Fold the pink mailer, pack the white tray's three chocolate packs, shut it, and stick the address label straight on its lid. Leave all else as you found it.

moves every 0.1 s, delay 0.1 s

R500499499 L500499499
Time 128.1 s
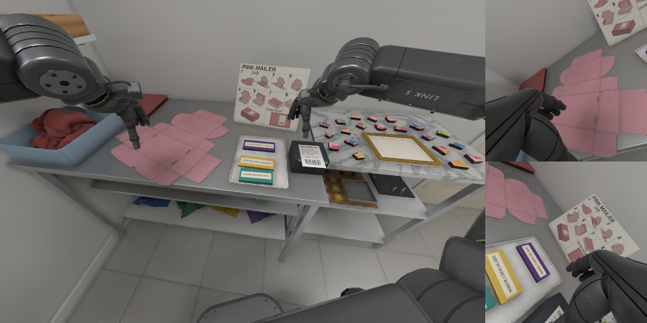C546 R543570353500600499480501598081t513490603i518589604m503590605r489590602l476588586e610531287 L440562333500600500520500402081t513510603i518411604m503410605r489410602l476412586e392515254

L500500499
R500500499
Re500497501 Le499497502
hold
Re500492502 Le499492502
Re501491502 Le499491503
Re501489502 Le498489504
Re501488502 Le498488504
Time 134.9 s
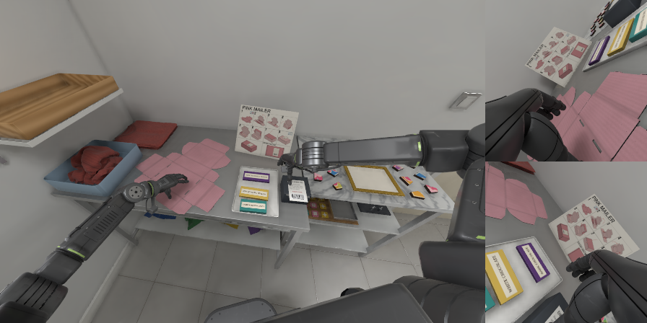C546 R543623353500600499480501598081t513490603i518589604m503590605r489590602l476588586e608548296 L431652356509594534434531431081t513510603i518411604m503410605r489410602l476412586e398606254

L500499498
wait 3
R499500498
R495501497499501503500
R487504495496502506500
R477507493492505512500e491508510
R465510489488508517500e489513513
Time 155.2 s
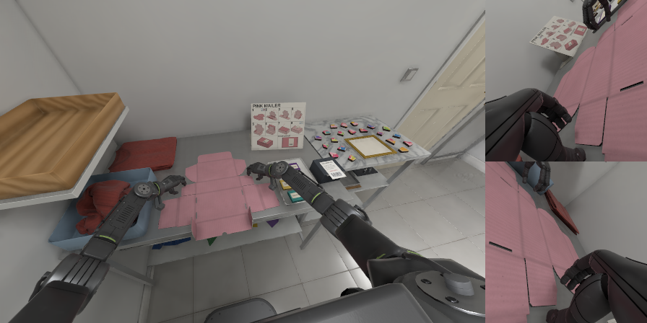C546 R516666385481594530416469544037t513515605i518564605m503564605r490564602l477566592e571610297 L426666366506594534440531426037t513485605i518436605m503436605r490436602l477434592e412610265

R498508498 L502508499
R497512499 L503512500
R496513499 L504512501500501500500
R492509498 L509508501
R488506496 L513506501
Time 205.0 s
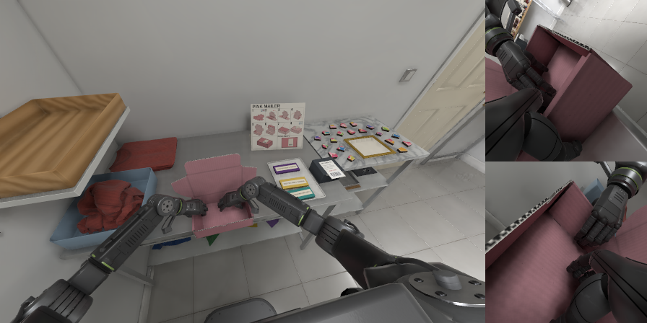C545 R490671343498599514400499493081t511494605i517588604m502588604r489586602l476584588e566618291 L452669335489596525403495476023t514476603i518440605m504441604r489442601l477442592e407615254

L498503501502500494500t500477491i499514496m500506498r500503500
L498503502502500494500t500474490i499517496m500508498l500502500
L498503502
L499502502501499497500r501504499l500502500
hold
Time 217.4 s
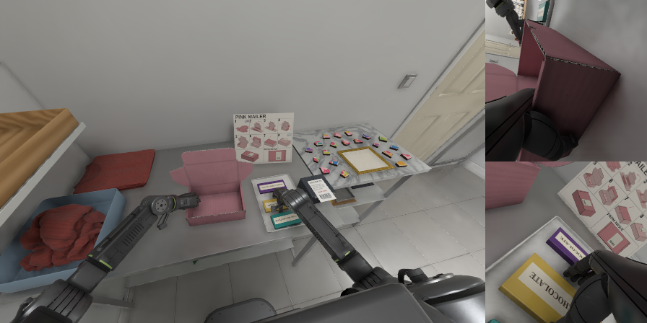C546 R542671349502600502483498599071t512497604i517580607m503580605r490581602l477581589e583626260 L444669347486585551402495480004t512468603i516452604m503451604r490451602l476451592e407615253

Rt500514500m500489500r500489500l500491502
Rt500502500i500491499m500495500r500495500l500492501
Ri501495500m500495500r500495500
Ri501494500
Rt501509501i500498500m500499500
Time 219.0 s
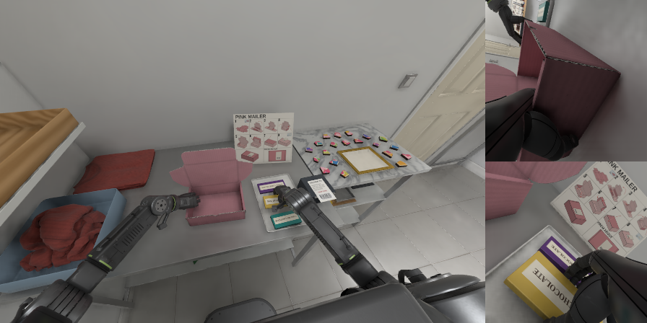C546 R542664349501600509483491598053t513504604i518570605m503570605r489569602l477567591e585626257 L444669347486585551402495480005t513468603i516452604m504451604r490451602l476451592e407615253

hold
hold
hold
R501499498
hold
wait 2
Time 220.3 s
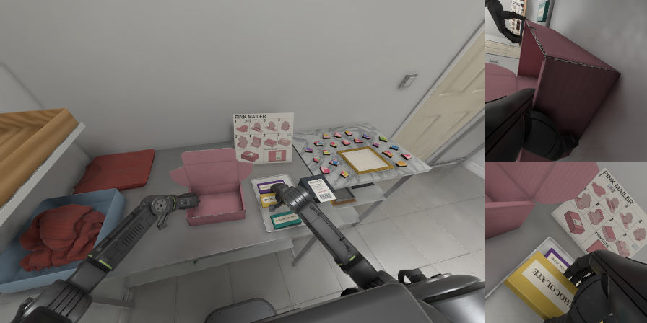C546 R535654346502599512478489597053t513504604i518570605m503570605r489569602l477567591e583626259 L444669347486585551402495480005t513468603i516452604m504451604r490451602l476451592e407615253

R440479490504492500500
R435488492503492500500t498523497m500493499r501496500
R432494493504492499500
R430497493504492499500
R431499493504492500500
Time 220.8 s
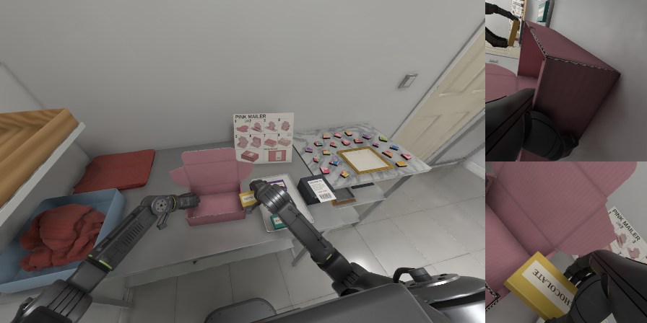C546 R510648343501599517467484593053t511504604i518570605m503570605r490570602l477567591e567630264 L444669347486585551402495480005t513468603i516452604m504451604r490451602l476451592e407615253

R433502495
R438506497
R446513501499502501500t501523498e456498509
R456520504497506501500
R468529506494507501500
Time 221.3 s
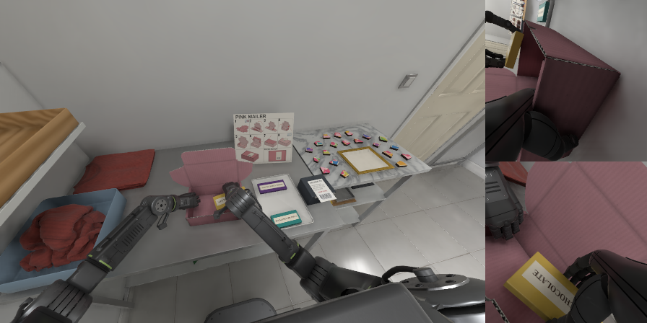C546 R484650342501598519463483591053t511504604i518570605m503570605r490570602l477567591e549631268 L444669347486585551402495480004t513468603i516452604m504451604r490451602l476451592e407615253

R478535506492507501500
R488539504491505500500
R495539503491503500500
R499535501493501500500
R501528500495500500500e500498508
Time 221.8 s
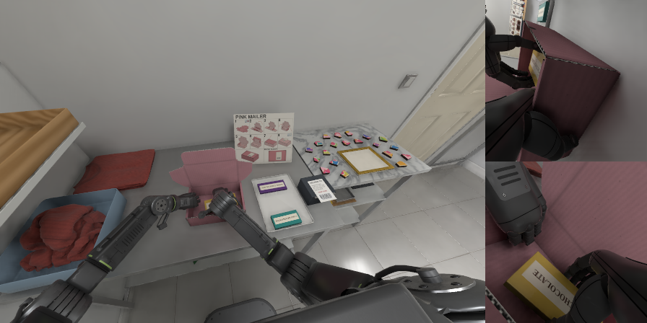C546 R476665344502600508470493595053t511504604i518570605m503570605r490570602l477567591e540629270 L444669347486585551402496480004t513468603i516452604m504451604r490451602l476451592e407615253

R501518499497500500500t502524498r500496500e503498507
hold
hold
hold
hold
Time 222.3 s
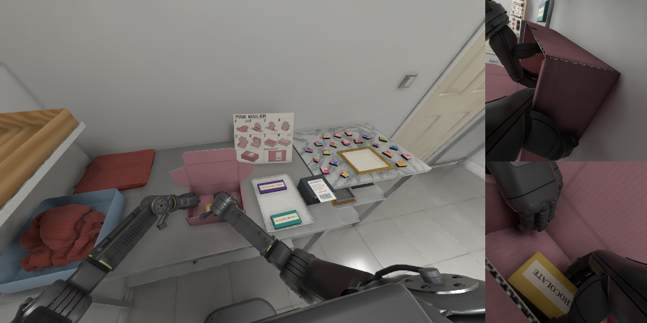C546 R476671344502600504470497595053t512504604i518570605m503570605r490570602l477567591e541629272 L444669347485585551402495480005t513468603i516452604m504451604r490451602l476451592e407615253

Rt500512500i500494500m500496500r500498500
Rt501500500i500500501m500499500r500499500
Rt500499500i500501500m500501500r500501500l500501500
Rt500498500i500501500m500502500r500502500l500502500
Rt500498500i500502500m500502500r500503500l500503500
Rt500497500i500503500m500503500r500503500l500504500
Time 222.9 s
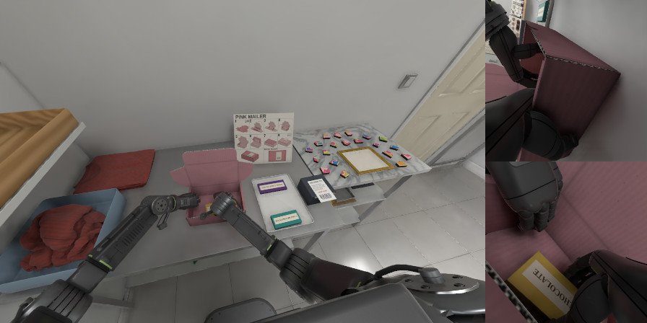C546 R476671344502600504470497595057t512503604i518572606m503572605r490572602l477569592e541629272 L444669347485585551402495480005t513468603i516452604m504451604r490451602l476451592e407615253

Rt500492500i500508500m500508500r500509500l500511499
Rl500511498
Rt500493500
hold
R502490498503499500500
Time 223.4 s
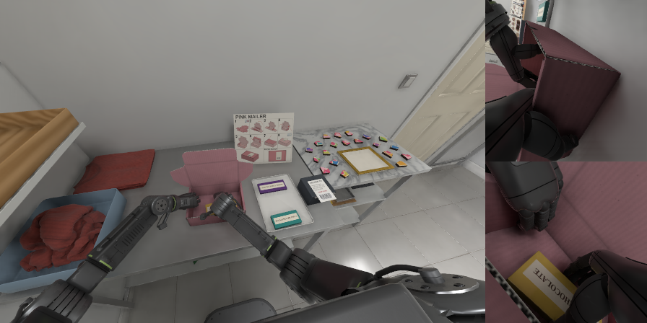C546 R476671344502600504470497595073t512495605i518580606m503580606r490580602l476581590e541629272 L444669347485585551402495480005t513468603i516452604m504451604r490451602l476451592e407615253

R504471497507496499500
R507451494511494499500t501501500 Lt505474487i501510496l500501499
R511437491513492498500t501504500
R524444492511494499500t500504500
R542463496506498499500
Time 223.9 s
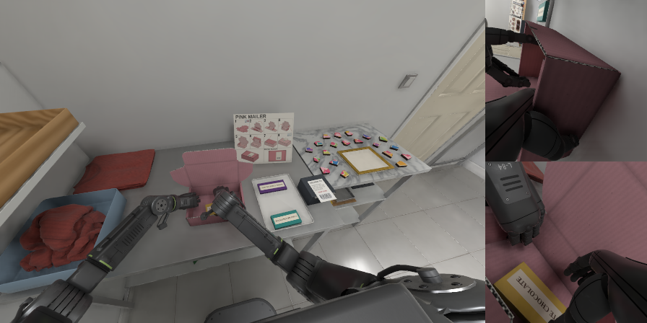C546 R480653342503598517463485592070t513497605i518580606m503580605r490581602l476581590e547630270 L444669347486585551402495480005t513468604i518452604m504451604r490451602l477451592e407615253

R558482502502502500500e546501496 Lt504474487m499505498l500503499
R567494505499504501500
R569497507498505501500
R569499507498505501500
R566501510498505501500
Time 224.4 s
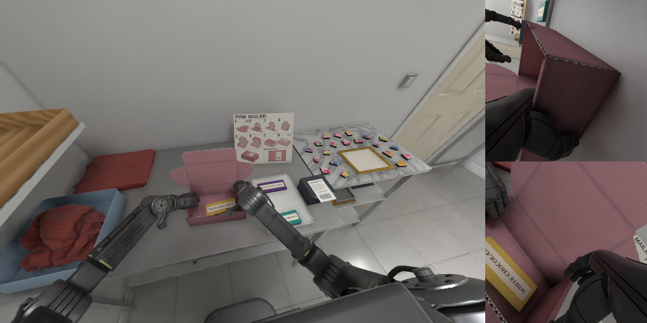C546 R504649344502598517467484593069t512498605i518580606m503580605r490581602l476581590e566630267 L444669347486585551402495480004t513469604i518452604m503451604r490451602l476452591e407615253

R561504515498505501500
R554508522498505500500
R546513530498505500500
R539517537499505501500
R535519541499505501500
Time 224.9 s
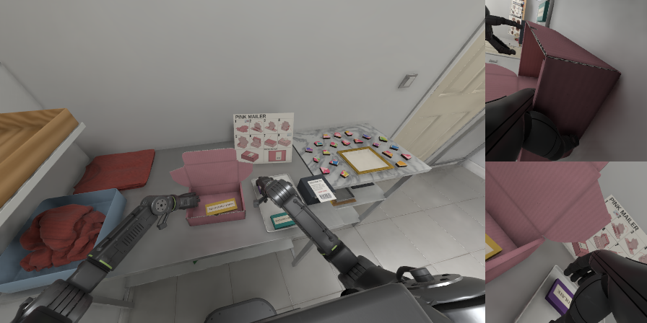C546 R526653353502599514474487596069t512498605i518580606m503580605r490581602l476581590e578626267 L444669347486585551402495480004t513469604i518452604m503451604r490451602l476452591e407615253

R533520543499505501500
R533521543499505501500
R527517536499505501500
R517510522
R507504510
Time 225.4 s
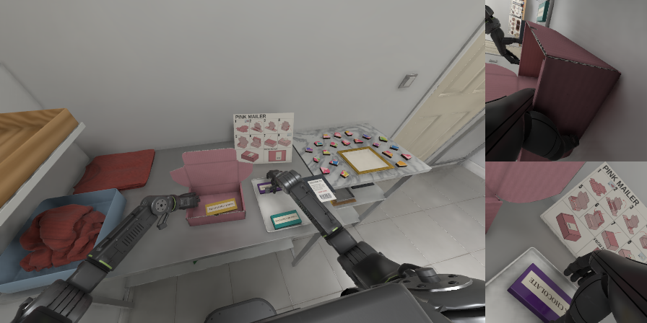C546 R538661369501599512480488597069t512498605i518580606m503580605r490581602l476581590e578623275 L444669347485585551402495480004t513469604i518452604m503451604r490451602l476452591e407615253

hold
hold
hold
R499510503494499499500 Lt503474486m501504498l501502500
R499520507490499498500
R499524507490499498500
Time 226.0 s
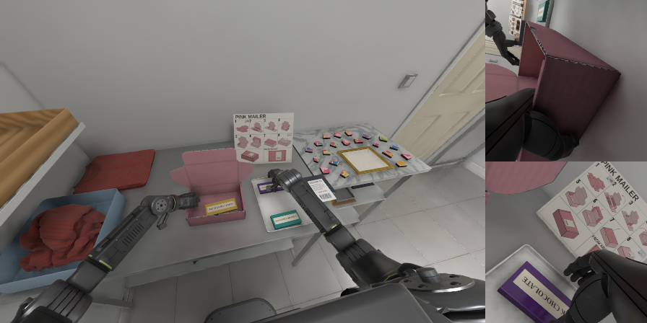C546 R538663370501600510480491598069t512498605i518580606m503580605r490581602l476581590e577622278 L444669347485585551402495480004t513469604i518452604m503451604r490451602l477452592e407615253

R499521504494500499500
R499516500
R500512499
R500508499
hold
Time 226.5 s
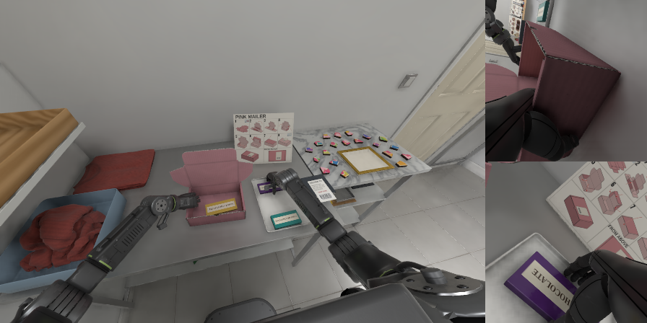C546 R538670372502600502480498598069t512498605i518580606m503580605r490581602l476581590e574622280 L444669347485585551402495480004t513469603i518452604m503451604r490451602l477452592e407615253

Rt500501500
Rt500503500i500498500m500498500r500498500l500498501
Rt500508500i500493500m500492500r500493500l500493502
Rt500513500i500489500m500488500r500489500l500490502
Rt501505501i499500500m500499500r500495500l500496501
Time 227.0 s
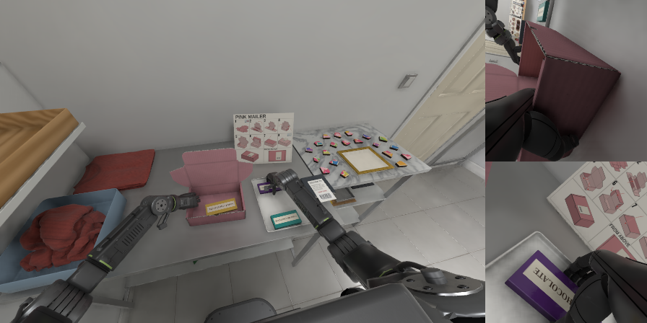C546 R538671372503600502480498598061t512500604i518574606m503574605r490574602l477574592e574622281 L444669347485585551402495480004t513468603i518452604m503451604r490451602l477452592e407615253

R501502499t501514501i499497500m500499500r500497500l500499500
Rt502523498i499491499m500497499r500497500l500498500
R501500499t502526497i500488499m500493499
R501490499504500501500
R500476496508500501500t501524497i500489499m500494499r500496499l500498500
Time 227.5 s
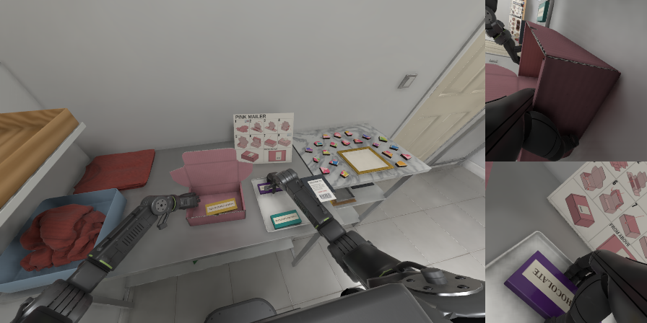C546 R538670372503600502480498598053t513506604i517572605m503572605r490572603l477570592e574622280 L444669347485585551402495480004t513469603i518452604m503451604r490451602l477452592e407615253

R495465479509498501500i500487499r500496499
R490459460507496500500t500522497m501493499
R485460445505494500500e525504467
R482460441504494500500
R474466446503494500500
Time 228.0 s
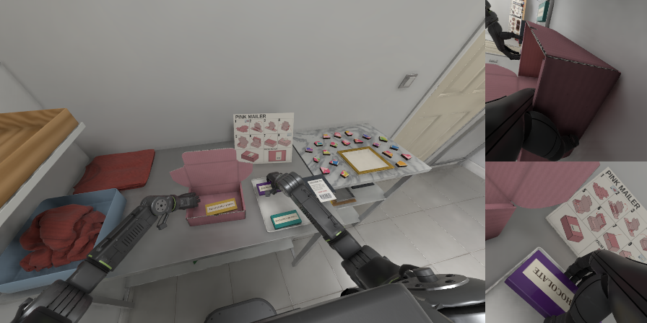C546 R534655358502599513475488596053t513506604i517572605m503572605r489572602l476569592e582624269 L444669347485585551402495480004t513469603i518452604m503451604r490451602l477452592e407615253

R465472453503494499500
R452481465503493499500
R441489476503493499500
R432494484503493500500
R428497489503494500500t499522497
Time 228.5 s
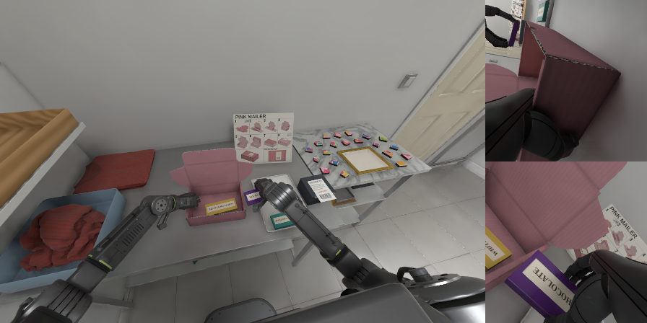C546 R515648344502598517467484593053t513506604i517572605m504572605r489572602l476569592e575628265 L444669347485585551402495480004t513469603i518452604m503451604r490451602l477452592e407615253

R427499490503494500500
R428501492502495500500
R433505495501498501500
R441511499499502501500
R452520503497506501500
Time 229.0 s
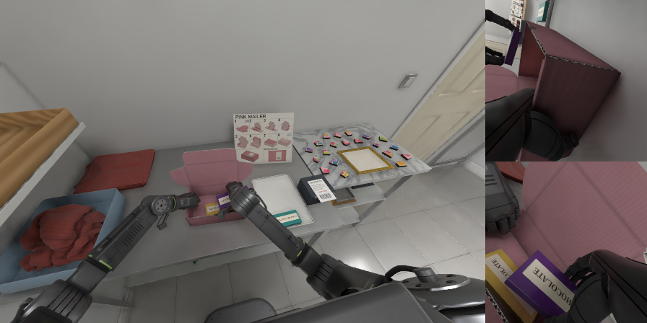C546 R487649342501598519463482591053t513506604i517572605m504572605r489572602l476569592e554630269 L444669347485585551402495480004t513469603i518452604m503451604r490451602l477452592e407615253

R463529505493508501500
R476535506491507500500e471495508
R487538504489505500500
R495535503491502500500 Lt504474487r501505498
R499530501493501500500
